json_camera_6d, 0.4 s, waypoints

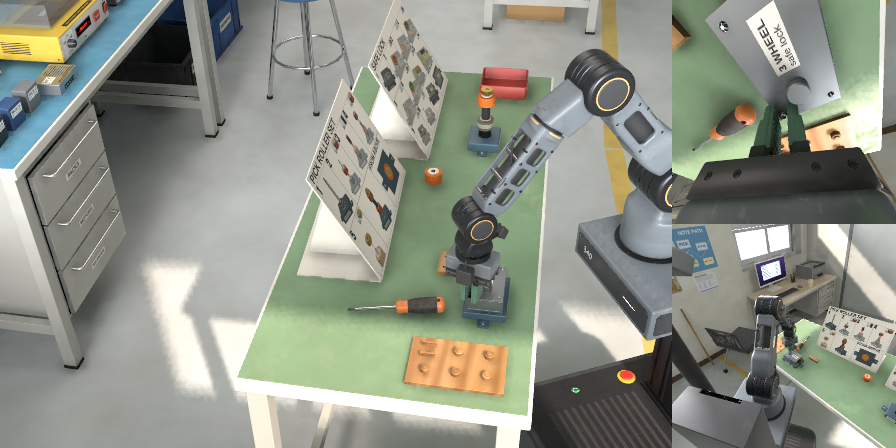R 277 139 1842, 7 78 62, 87 26 -42, 12. Base. Camera 2142, -5 -79 -61
{"arm": {"position": [0.277, 0.139, 1.842], "rotation": [0.496, -0.564, 0.660, 0.866, 0.264, -0.425], "gripper": 0.012}, "base": [0.000, 0.000, 0.000]}

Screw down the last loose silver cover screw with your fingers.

{"arm": {"position": [0.278, 0.137, 1.844], "rotation": [-0.379, -0.554, 0.742, 0.923, -0.286, 0.258], "gripper": 0.012}, "base": [0.000, 0.000, 0.000]}
